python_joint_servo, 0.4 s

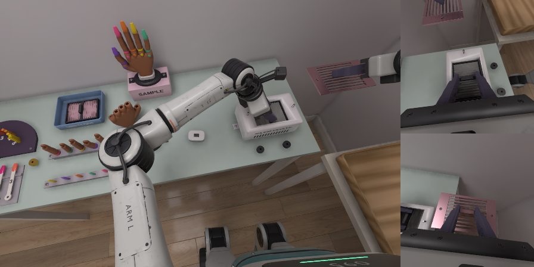R joints 89 58 -78 102 -110 73 38, 605 -287 172, 57 7 -82, 12 -99 0, 43. L joints 82 19 -84 78 -82 60 -30, 538 -66 77, 6 -57 -82, -99 -12 0, 48. Torso joints 300. Camera 214 187 642, 42 -2 -91, -7 -100 -2
right.servo_j([1.549, 1.011, -1.354, 1.773, -1.912, 1.276, 0.661])
right.gripper.move(0.043)
left.servo_j([1.426, 0.340, -1.465, 1.361, -1.425, 1.053, -0.515])
left.gripper.move(0.048)
torso.move(0.300)

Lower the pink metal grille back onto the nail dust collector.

right.servo_j([1.549, 1.012, -1.353, 1.774, -1.912, 1.276, 0.662])
right.gripper.move(0.033)
left.servo_j([1.461, 0.340, -1.447, 1.368, -1.407, 1.088, -0.497])
